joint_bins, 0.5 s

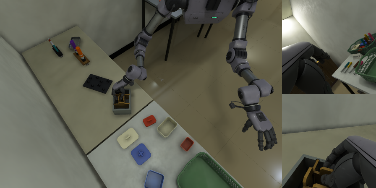R joints 1 35 94 -9 -72 108, 491 -584 103, 49 -6 -87, -2 -100 6, 14, tips 14 32 125, 22 61 126, 5 60 125, -12 41 58, -27 39 53. L joints 50 -7 62 156 43 -163, 816 116 269, 55 11 -83, -82 -12 -56, 96, tips 15 12 123, 26 -105 124, 5 -106 125, -16 -106 122, -40 -102 103. Torso joints 439. Base. Camera 952 -423 996, -48 0 -88, 2 100 -1

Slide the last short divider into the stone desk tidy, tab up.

129 134 136 135 120 127 34 129 129 128 128 127 127 128 128 128 128 128 131 128 128 131 128 128 128 128 128 128 255 128 128 128 128 128 128 128 128 128 128 128 128 128 128 128 128 128 128 128
